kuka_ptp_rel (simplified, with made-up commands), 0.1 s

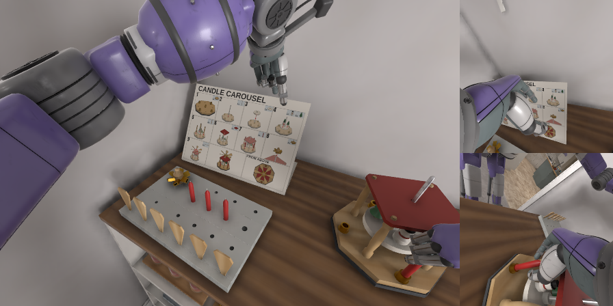R joints 38 70 -10 102 109 -77 -96, 433 -325 912, 33 8 -94, -20 98 2, 15, tips 15 26 124, 15 68 125, 7 43 70, -10 40 64. L joints 123 13 -72 71 58 -82 77, 663 -27 1140, 9 -31 -95, -96 -26 -1, 32, tips 15 -15 124, 15 -80 126, 6 -44 74, -10 -40 66. Torso joints 418. Base. Head 9 36. Camera 177 13 1315, 80 12 -59, 15 -99 0

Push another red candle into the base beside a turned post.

R: PTP_REL {A1 -2.96, A2 3.09, A3 1.44, A4 1.66, A5 2.63, A6 2.09, A7 -0.45}
R: SET_middle({middle_x -1.0, middle_y 0.1, middle_z 0.5})
L: PTP_REL {A1 0.29, A2 1.03, A3 0.34, A4 0.65, A5 0.44, A6 -0.31, A7 -0.51}
L: GRIP(32.4)
